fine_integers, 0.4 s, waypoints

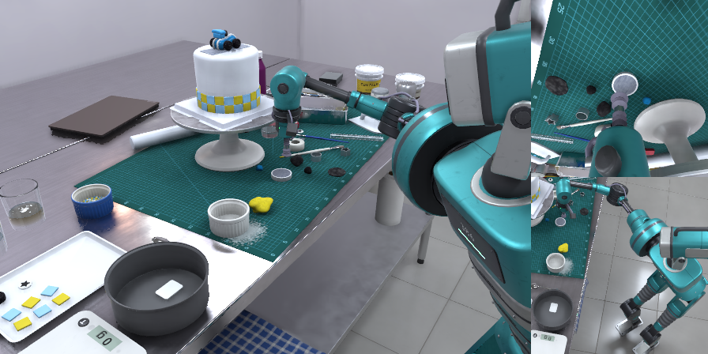R 255 -577 74, 0 0 -100, 99 17 0, 40. Camera 460 470 597, -12 -87 -48, -99 15 -2
25540,-57729,7401,20220,24043,49,4000

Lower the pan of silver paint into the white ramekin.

25416,-57895,6421,20219,24035,-42,4000
